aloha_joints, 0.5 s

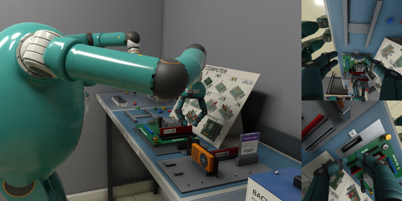R joints 73 58 -51 99 -97 98 86, 481 -213 946, 0 2 -100, -85 53 1, 17, tips 0 -18 146, 12 16 147, -12 16 147. L joints 80 76 -58 117 -72 74 58, 407 166 1013, 0 -38 -93, 100 0 0, 68, tips 0 43 145, 12 -42 147, -12 -42 147. Torso joints 475. Base. Camera 45 -966 1223, 35 91 -23, 94 -35 2
[1.397, 1.334, -1.015, 2.042, -1.254, 1.290, 1.007, 0.54, 0.000, 0.043, 0.145, 0.012, -0.042, 0.147, -0.012, -0.042, 0.147, 1.278, 1.005, -0.893, 1.728, -1.686, 1.717, 1.504, 0.14, 0.000, -0.018, 0.146, 0.012, 0.016, 0.147, -0.012, 0.016, 0.147, 0.475, 0.000, 0.000, 0.000]

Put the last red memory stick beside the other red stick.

[1.397, 1.333, -1.016, 2.042, -1.254, 1.290, 1.007, 0.54, 0.000, 0.043, 0.145, 0.012, -0.042, 0.147, -0.012, -0.043, 0.147, 1.297, 1.073, -0.941, 1.671, -1.700, 1.717, 0.603, 0.13, 0.000, -0.018, 0.146, 0.012, 0.016, 0.146, -0.012, 0.016, 0.146, 0.475, 0.000, 0.000, 0.000]
